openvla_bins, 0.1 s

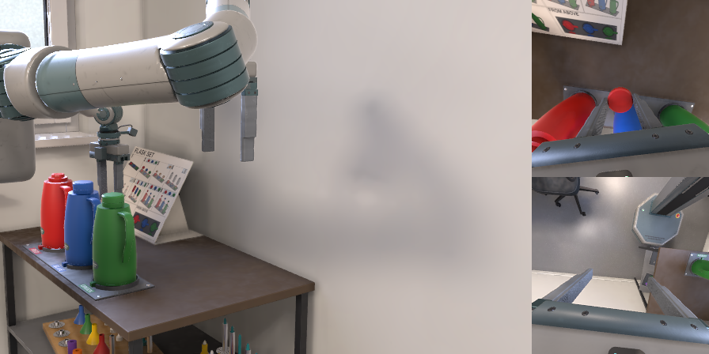R -74 -51 1224, -2 98 18, -58 -16 80, 128. L -475 61 1987, -2 98 19, 81 12 -57, 56. Base. Camera 626, 2 -98 -19

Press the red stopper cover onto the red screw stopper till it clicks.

128 128 128 128 128 128 255 115 114 129 128 121 128 93 128 128 128
